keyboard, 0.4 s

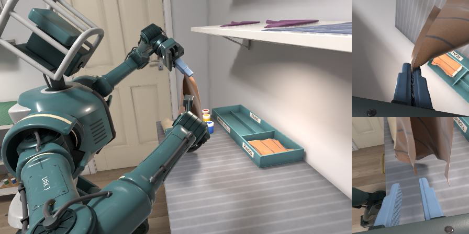R 6 329 610, -4 55 83, 99 -9 11, 26. L 32 162 750, 59 61 -53, -4 68 74, 2. Base. Camera 498, -3 39 92, 100 7 0

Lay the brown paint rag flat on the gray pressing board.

R> d4 f8 w25 q3 l6 L> x2
